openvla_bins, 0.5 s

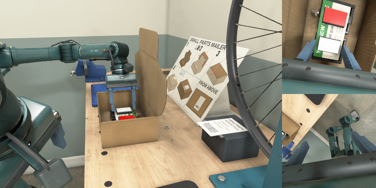R -160 123 321, -8 65 76, -35 69 -63, 110. L -64 48 776, 9 100 -1, -97 8 -21, 66. Base. Camera 373, 0 -93 -36

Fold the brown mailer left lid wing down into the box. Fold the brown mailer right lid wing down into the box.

149 114 168 148 118 151 255 128 128 128 128 128 128 153 128 128 128
